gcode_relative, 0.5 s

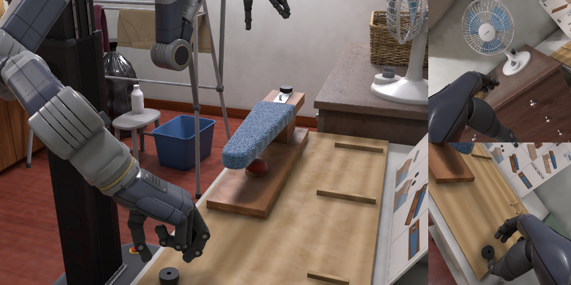R 431 -554 62, -1 0 -100, 88 48 -1, 42, tips 14 18 124, 24 75 125, 6 75 125, -10 41 65, -22 39 59. L 323 356 243, 34 0 -94, -94 0 -34, 96, tips 15 12 123, 21 -106 124, 4 -106 125, -13 -107 122, -28 -104 102. Base. Camera 705 -1077 477, -33 86 -39, 93 36 -1

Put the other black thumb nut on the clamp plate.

T1 G91 G1 X0.5 Y1.0 Z-32.8 A0.0 B0.0 C0.0 S42.2
